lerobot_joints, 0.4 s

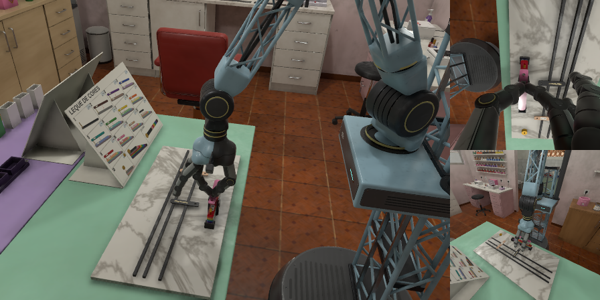R joints -29 27 -10 126 10 28 11, 541 174 120, 0 0 -100, 100 0 0, 0, tips 0 -11 176, 30 95 176, 0 7 178, -30 94 176. Torso joints 517. Camera 421 944 778, 10 -82 -56, -99 -15 5
{"j1.pos": -28.6, "j2.pos": 26.5, "j3.pos": -10.3, "j4.pos": 126.4, "j5.pos": 10.2, "j6.pos": 27.6, "j7.pos": 10.6, "grip.pos": 0, "thumb_x.pos": 0.0, "thumb_y.pos": -11.1, "thumb_z.pos": 175.6, "index_x.pos": 30.3, "index_y.pos": 94.8, "index_z.pos": 176.0, "middle_x.pos": 0.0, "middle_y.pos": 7.3, "middle_z.pos": 178.5, "ring_x.pos": -30.3, "ring_y.pos": 94.0, "ring_z.pos": 176.4, "t1.pos": 516.5}

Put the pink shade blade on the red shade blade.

{"j1.pos": -28.9, "j2.pos": 27.0, "j3.pos": -10.2, "j4.pos": 126.1, "j5.pos": 10.1, "j6.pos": 27.4, "j7.pos": 10.8, "grip.pos": 0, "thumb_x.pos": 0.0, "thumb_y.pos": 7.7, "thumb_z.pos": 165.9, "index_x.pos": 30.3, "index_y.pos": 94.6, "index_z.pos": 176.1, "middle_x.pos": 0.0, "middle_y.pos": -22.7, "middle_z.pos": 160.9, "ring_x.pos": -30.3, "ring_y.pos": 94.0, "ring_z.pos": 176.3, "t1.pos": 516.5}
